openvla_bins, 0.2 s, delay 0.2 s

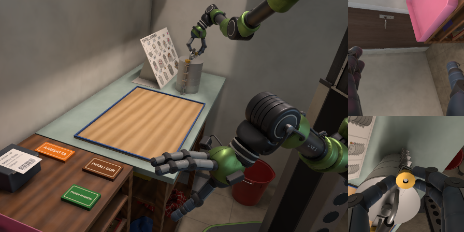R 130 -379 1623, -10 86 50, 97 -3 25, 25, tips 0 -23 144, 12 18 146, -12 19 146. L -7 140 504, -90 38 -20, 20 78 59, 126, tips 0 75 145, 12 -74 147, -12 -74 147. Base. Camera 663, 12 -86 -49

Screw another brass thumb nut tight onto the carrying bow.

128 128 129 125 153 144 9 128 148 118 128 112 121 128 113 121 128 128 128 128 128 128 255 128 128 128 128 128 128 128 128 128 128 128 128
